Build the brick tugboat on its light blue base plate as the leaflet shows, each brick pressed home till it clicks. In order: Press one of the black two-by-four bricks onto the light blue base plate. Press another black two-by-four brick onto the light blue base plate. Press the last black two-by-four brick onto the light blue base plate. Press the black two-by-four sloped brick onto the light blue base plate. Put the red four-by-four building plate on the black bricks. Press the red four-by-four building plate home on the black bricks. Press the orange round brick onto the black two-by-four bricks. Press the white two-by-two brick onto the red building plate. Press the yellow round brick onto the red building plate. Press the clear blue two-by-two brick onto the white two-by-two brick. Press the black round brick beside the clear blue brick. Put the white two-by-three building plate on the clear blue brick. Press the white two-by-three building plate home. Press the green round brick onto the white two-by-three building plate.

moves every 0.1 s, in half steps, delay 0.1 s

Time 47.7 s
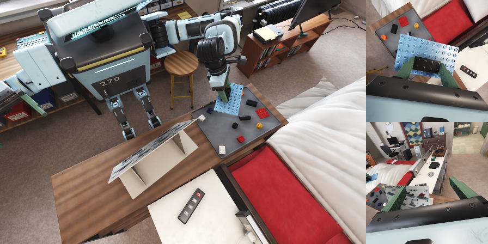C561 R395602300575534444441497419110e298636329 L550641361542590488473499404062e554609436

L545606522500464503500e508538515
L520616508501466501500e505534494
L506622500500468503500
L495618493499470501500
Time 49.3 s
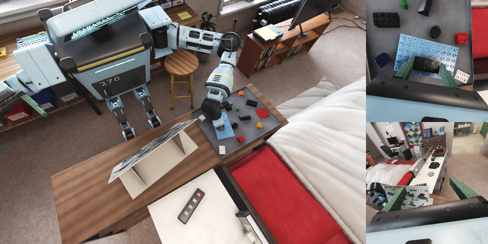C561 R395602300575534444441497419110e298636329 L556709362539592508521499402062e556633427

hold
L499510499
L499522499
L499528499
L497528497499500499500
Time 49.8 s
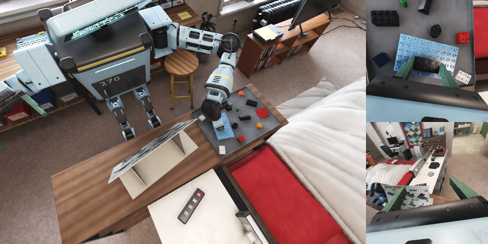C561 R395602300575534444441497419110e298636329 L555712362539592508521500402062e555635426

L496524499
L497518500
L500510500e498498493
L500506500
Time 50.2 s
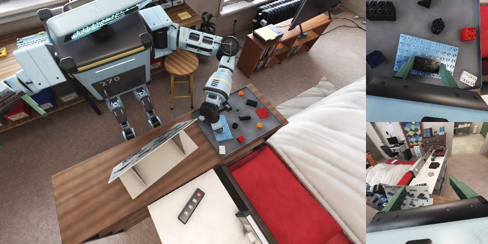C561 R395602300575534444441497419110e298636329 L555717362540591508522499402062e555636424

L500506500
hold
hold
L500504500500500500517
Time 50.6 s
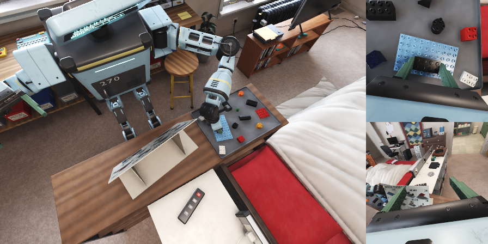C561 R395602300575534444441497419110e298636329 L555717362540591508522499402062e555636424

L500500500
L503482500
L506462503
L525450517500490500500
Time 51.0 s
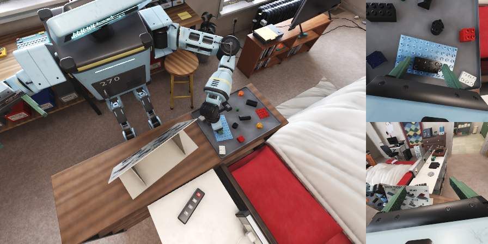C561 R395602300575534444441497419110e298636329 L555715362540591508521499402079e555636424

L548450534500478500500
L564466543500470500500
L571482547501466499500
L570492546501464499500
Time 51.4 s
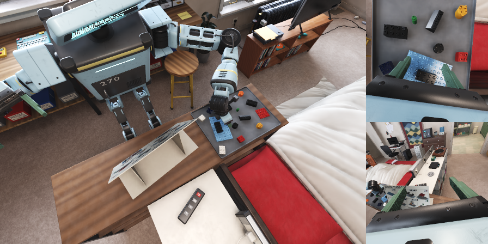C561 R395602300575534444441497419110e298636329 L566706369538591515538499407079e556632432

L565496544501464499500e502492521
L564496543501464499500
L561494540501464499500
L560494542503462497500
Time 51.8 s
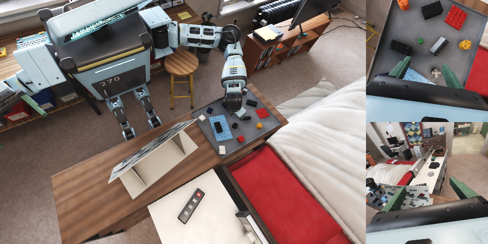C561 R395602300575534444441497419110e298635329 L582704380532591526564500423079e557631438

L561496540503464497500
L562496542501464499500
L564496543501464499500
L568496547501464499500
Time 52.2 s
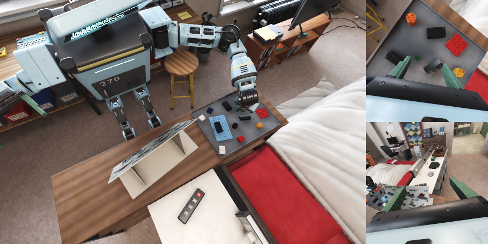C561 R395602300575534444441497419110e298636329 L596704390524590536583500444079e557632439

L568500547501466499500
L563512547501470499500
L554522545501478499500
L535528533501488499500
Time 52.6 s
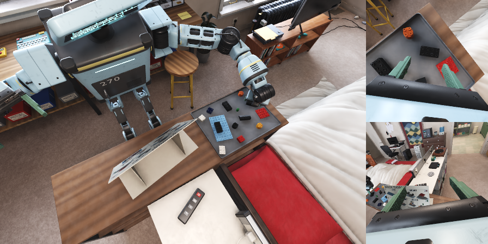C561 R395602300575534444441497419110e298636329 L608705399516590541593501463079e557633437

L516528521e500506494
L505520510
L502508504
hold
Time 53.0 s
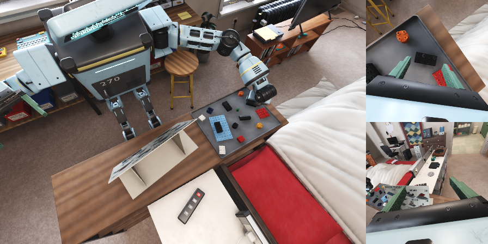C561 R395602300575534444441497419110e298635329 L611710403515590541594500466079e557635436

hold
hold
L502512504
L502524510500498500500
L502530513
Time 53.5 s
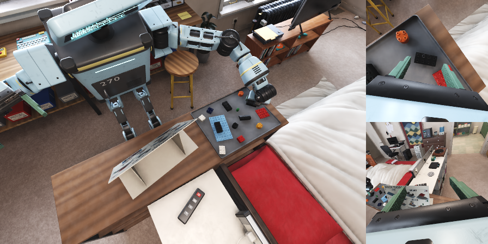C561 R395602300575534444441497419110e298635329 L611712404515590542594500466079e556637436

L502528513
L500522511497500500500
L500516508
L502508504500500500500
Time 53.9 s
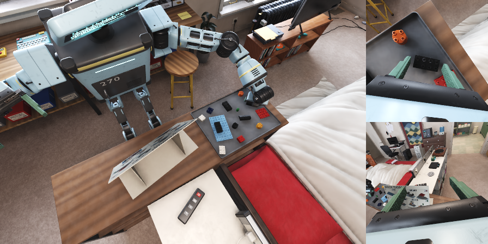C561 R395602300575534444441497419110e298635329 L612717406515590541594500467079e556638437

L500504500
hold
L500500500
L500500500500500500460
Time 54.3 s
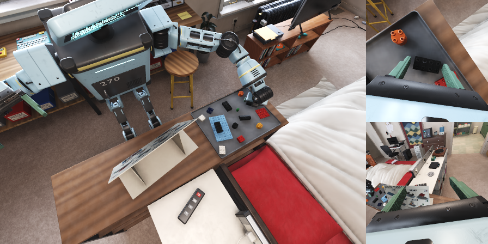C561 R395602300575534444441497419110e298635329 L612718407515590541594500467079e556639436

L500500500500500500460
L500500500500500500460
L500500500500500500460
L500496500500500500490
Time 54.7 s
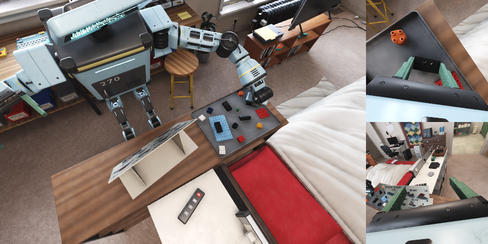C561 R395602300575534444441497419110e298635329 L612718407515590541594500467062e556639436

L500478500500500500490
L499458499500502500490
L488440489500508500500
L474434478500516500500
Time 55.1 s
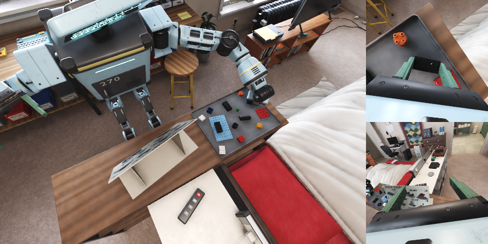C561 R395602300575534444441497419110e298635329 L611712406515590541594500465062e557635440

L458446463500526500500
L443466453501532501500
L440482447501536501500
L443492450500536500500e500490500
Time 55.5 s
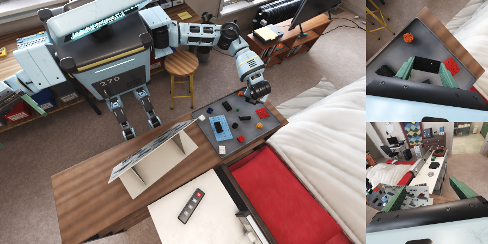C561 R395602300575534444441497419110e298636329 L601702397524590537585500447062e557631444

L443498453499534501500e501490493
L446498452499534501500
L445500454501536501500
L447496454500536500500
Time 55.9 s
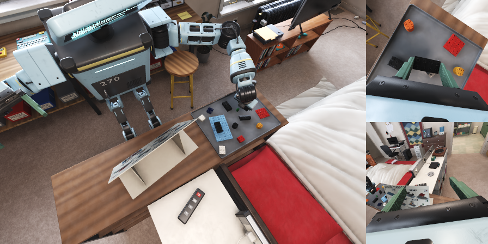C561 R395602300575535444441497419110e298636329 L591701388531590530570500428062e557630443

L446498455500534500500
L445498454499534501500
L443498450500534503500
L440500447501534501500
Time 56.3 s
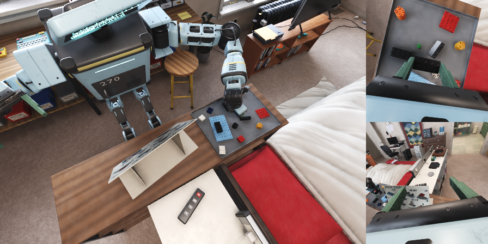C561 R395602300575534444441497419110e298635329 L579700378539590521548500412062e557630440

L436506446500532500500e497496459
L440512450500528500500
L459522465500520500500
L477534481500510500500
